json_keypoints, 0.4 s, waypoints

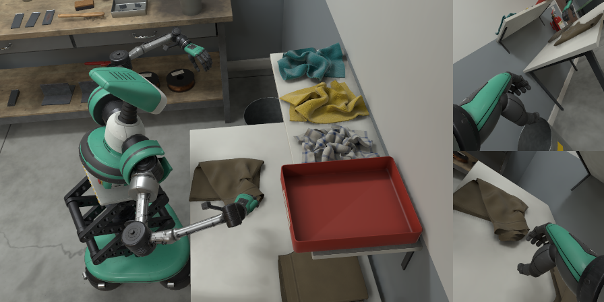R 345 -522 881, 11 9 -99, 76 63 14, 57, tips 15 11 124, 21 83 125, 4 83 125, -13 84 122, -28 86 109. L 622 356 854, 15 -47 -87, -26 83 -50, 57, tips 15 -11 124, 21 -83 125, 4 -83 125, -13 -84 122, -27 -85 109. Base. Camera -88 -1330 2241, 29 60 -74, 87 -49 -6
{"right": {"points": [331.1, -532.9, 999.5, 315.1, -546.8, 875.2, 374.0, -498.1, 886.2], "thumb": [14.8, 10.6, 124.5], "index": [21.0, 82.9, 125.4], "middle": [3.9, 82.6, 125.1], "ring": [-12.6, 83.6, 121.7], "little": [-28.0, 85.5, 108.9]}, "left": {"points": [603.6, 413.0, 958.5, 611.8, 388.4, 835.2, 632.1, 324.6, 873.4], "thumb": [15.0, -10.9, 124.4], "index": [21.1, -82.8, 125.5], "middle": [4.0, -83.2, 125.1], "ring": [-12.7, -83.8, 121.7], "little": [-27.1, -84.9, 109.0]}, "base": [0.0, 0.0, 0.000]}

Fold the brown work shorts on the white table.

{"right": {"points": [354.1, -565.2, 952.6, 374.3, -539.9, 830.7, 415.0, -489.2, 872.5], "thumb": [14.8, 10.4, 124.8], "middle": [3.9, 83.4, 125.9], "ring": [-12.4, 82.9, 121.5], "little": [-28.0, 85.6, 108.9]}, "left": {"points": [603.8, 413.0, 958.4, 611.9, 388.5, 835.0, 632.3, 324.4, 873.4], "thumb": [15.1, -11.1, 124.4], "index": [21.2, -82.6, 125.5], "middle": [4.0, -83.8, 125.1], "ring": [-12.7, -84.3, 121.7]}, "base": [0.1, 0.1, 0.000]}
